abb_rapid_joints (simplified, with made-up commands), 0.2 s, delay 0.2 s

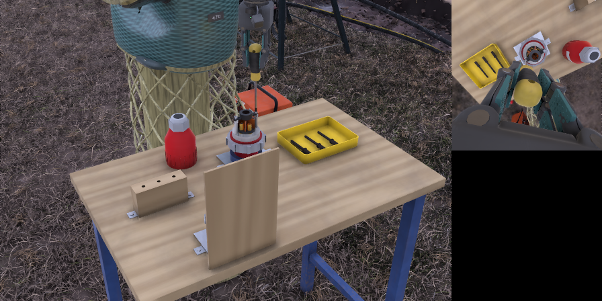R joints 120 46 73 119 -70 -85 119, 616 -138 316, 1 -1 -100, -77 -64 0, 31. Torso joints 728. Base. Camera 1723 -943 913, -71 45 -54, 55 84 -2
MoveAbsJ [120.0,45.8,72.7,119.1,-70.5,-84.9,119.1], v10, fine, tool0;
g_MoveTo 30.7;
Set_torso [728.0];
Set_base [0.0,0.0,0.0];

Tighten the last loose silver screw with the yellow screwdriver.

MoveAbsJ [120.3,45.7,72.8,118.9,-70.1,-85.1,118.3], v10, fine, tool0;
g_MoveTo 21.5;
